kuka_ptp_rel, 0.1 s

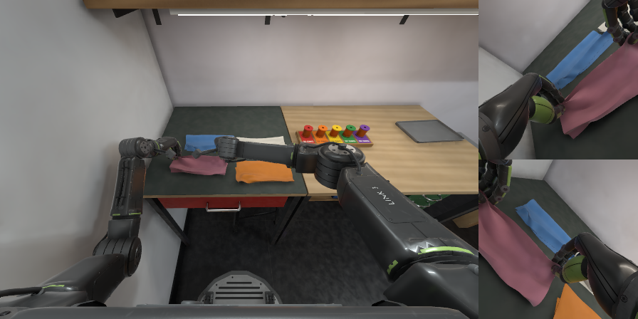R joints 73 5 -95 72 -149 57 -107, 597 79 873, 16 3 -99, 96 24 17, 0, tips 15 39 124, 21 54 126, 4 55 125, -13 48 122, -27 50 110. L joints 26 15 2 90 26 -72 -15, 592 273 873, 15 -4 -99, -96 23 -16, 1, tips 16 -41 123, 21 -57 124, 4 -57 125, -13 -52 122, -28 -54 109. Torso joints 447. Base. Head 0 49. Camera 102 1 1414, 66 0 -75, 0 -100 0

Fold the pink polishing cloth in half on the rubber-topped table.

R: PTP_REL {A1 0.07, A2 0.41, A3 0.00, A4 1.22, A5 -1.02, A6 0.52, A7 0.90}
L: PTP_REL {A1 -0.36, A2 0.04, A3 0.20, A4 0.93, A5 0.14, A6 -0.14, A7 0.14}
L: GRIP(0.0)
